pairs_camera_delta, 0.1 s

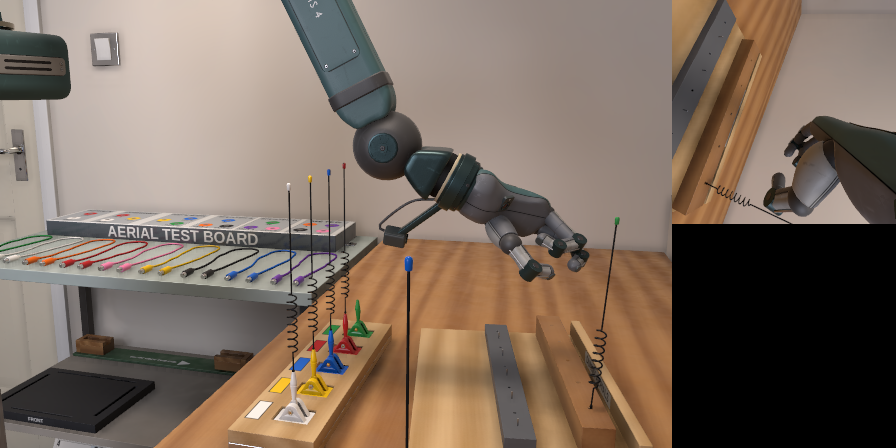R 243 54 686, 47 70 -53, 83 -14 54, 17, tips 17 24 106, 17 69 108, 7 43 74. Base. Camera 342, -1 -98 -19

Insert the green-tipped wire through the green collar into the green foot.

position x=-1 y=+45 z=-25 rotation rx=+1.3 ry=+3.2 rz=+0.1 grip=+1 thumb thumb_x=+0 thumb_y=+0 thumb_z=+0 index index_x=+0 index_y=-1 index_z=+0 middle middle_x=+0 middle_y=+0 middle_z=+0 | base forward=+0 left=+0 turn_left=+0.0
